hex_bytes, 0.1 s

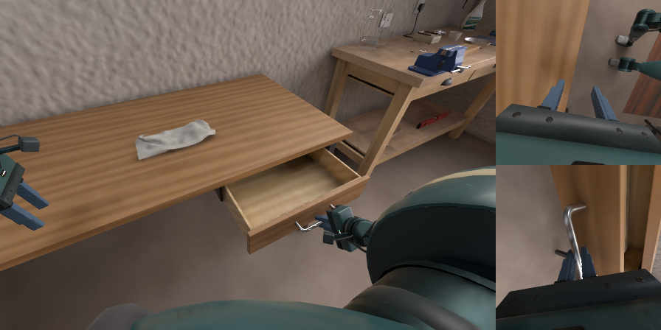R 226 587 373, -34 69 64, -33 -73 60, 12. L -443 385 264, 16 99 1, 48 -6 -88, 51. Base. Head -29 43. Camera 1298, 0 68 73, 100 0 0

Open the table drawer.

7FB7F07EF800800800FFF80080080080080080088D800800800800800
